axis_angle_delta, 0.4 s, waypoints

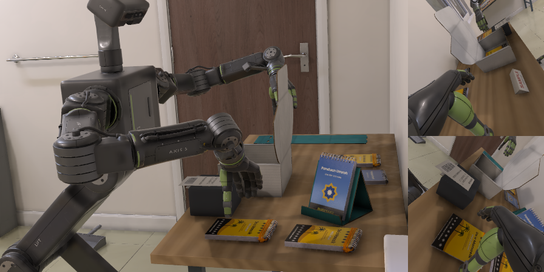R 410 -238 74, 0 0 -100, 6 100 0, 96, tips 15 -17 120, 21 111 121, 4 112 122, -12 113 119, -28 110 98. L 411 435 143, 5 -16 -99, -34 93 -17, 96, tips 15 18 120, 21 -111 121, 4 -112 122, -13 -112 118, -28 -110 98. Base. Camera 716 -1463 539, -28 93 -23, 96 27 -7

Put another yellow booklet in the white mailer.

right position: 0.2 0.1 -6.6; rotation: 0.36 -0.92 0.14 0.1; thumb: 0.0 0.1 0.0; index: 0.0 0.0 0.0; middle: 0.0 0.0 0.0; ring: 0.0 0.0 -0.1
left position: 0.0 0.0 0.0; thumb: 0.0 0.0 0.0; index: 0.0 -0.1 -0.1; middle: 0.0 0.0 -0.1; ring: 0.0 0.0 0.0; little: 0.0 0.0 0.0
